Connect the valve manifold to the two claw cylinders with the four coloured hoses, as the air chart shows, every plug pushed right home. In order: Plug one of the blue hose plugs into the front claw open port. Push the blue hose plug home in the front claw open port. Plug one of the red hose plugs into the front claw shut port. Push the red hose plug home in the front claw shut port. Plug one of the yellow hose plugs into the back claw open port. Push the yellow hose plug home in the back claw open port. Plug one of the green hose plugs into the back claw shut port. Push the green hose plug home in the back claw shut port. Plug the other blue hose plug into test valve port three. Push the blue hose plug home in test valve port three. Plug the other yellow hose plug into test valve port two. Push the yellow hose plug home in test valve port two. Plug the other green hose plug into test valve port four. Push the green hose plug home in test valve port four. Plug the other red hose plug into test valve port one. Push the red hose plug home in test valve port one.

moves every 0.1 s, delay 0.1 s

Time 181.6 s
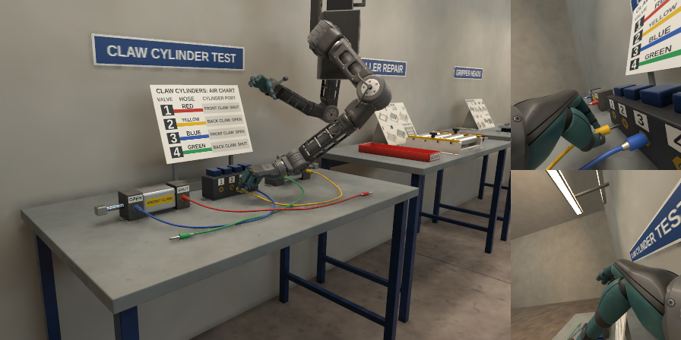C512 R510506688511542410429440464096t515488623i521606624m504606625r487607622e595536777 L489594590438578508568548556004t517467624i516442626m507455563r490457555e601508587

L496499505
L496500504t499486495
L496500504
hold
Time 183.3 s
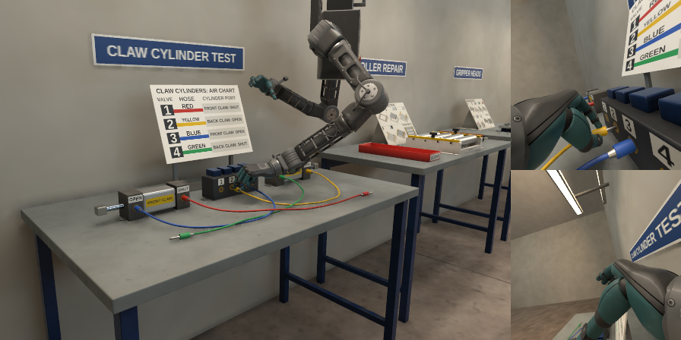C512 R510506688511542410429440464096t515488623i521606624m504606625r487607622e595536777 L485593594438578507567548557002t511466624i518443626m507455563r490457555e600511590

L496501505t510468486i504531483
Lt511468485
hold
hold
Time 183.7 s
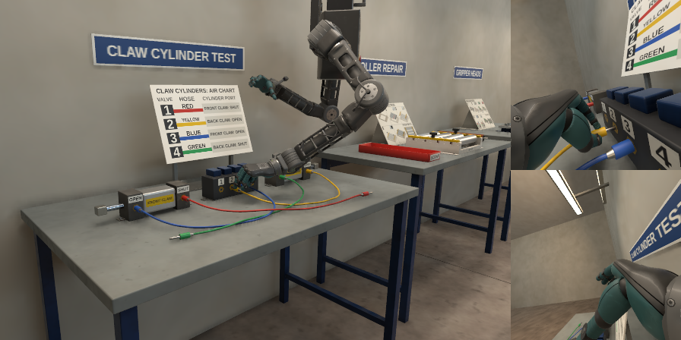C512 R510506688511542410429440464096t515488623i521606624m504606625r487607622e595536777 L485593594438578507567548556002t511466624i517444625m507455563r490457555e600511590

L499501501
L501501499t513468485i506530484
L501501499
L501500500
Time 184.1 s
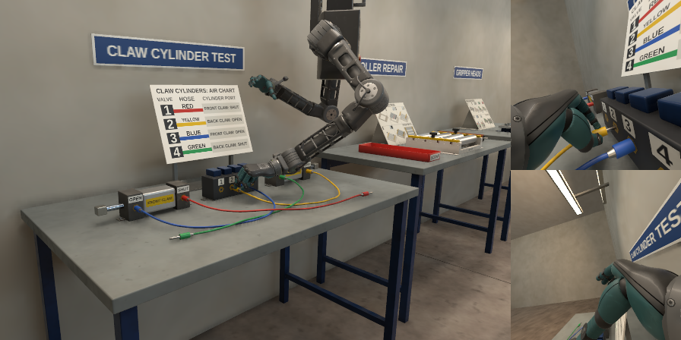C512 R510506688511542410429440464096t515488623i521606624m504606625r487607622e595536777 L486593594438578508568548556002t512466624i516444625m507455563r490457555e600511589

L500499501
L498500502t511470487i506526487
L496501502t510478492i503519492m500500499
L495501502t510483494i502514494r500499500
